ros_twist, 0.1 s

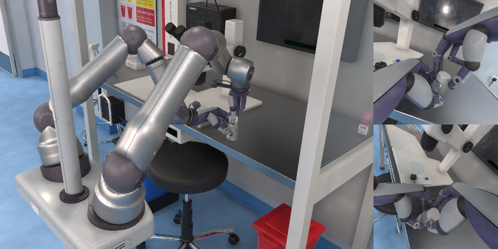R 580 -96 922, -1 0 -100, 79 62 -1, 40, tips 17 23 137, 25 80 137, 5 80 138, -11 31 88. L 576 -91 874, 44 -73 -52, -89 -43 -14, 35, tips 16 -26 137, 25 -77 138, 6 -77 138, -14 -71 134. Camera -440 -953 1528, 61 66 -44, 74 -67 1

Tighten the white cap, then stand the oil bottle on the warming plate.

right_twist: {linear: {x: -0.008, y: 0.006, z: -0.010}, angular: {x: 0.00, y: 0.00, z: 0.00}}
right_gripper: {position: 0.027}
right_thumb: {thumb_x: 0.000, thumb_y: 0.060, thumb_z: 0.000}
right_index: {index_x: -0.010, index_y: -0.059, index_z: 0.008}
right_middle: {middle_x: 0.000, middle_y: -0.050, middle_z: 0.000}
right_ring: {ring_x: 0.000, ring_y: 0.000, ring_z: 0.000}
left_twist: {linear: {x: 0.000, y: 0.000, z: 0.000}, angular: {x: 0.00, y: 0.00, z: 0.00}}
left_gripper: {position: 0.020}
left_thumb: {thumb_x: 0.000, thumb_y: 0.000, thumb_z: 0.000}
left_index: {index_x: 0.000, index_y: 0.000, index_z: 0.000}
left_middle: {middle_x: 0.000, middle_y: 0.000, middle_z: 0.000}
left_ring: {ring_x: 0.000, ring_y: 0.000, ring_z: 0.000}
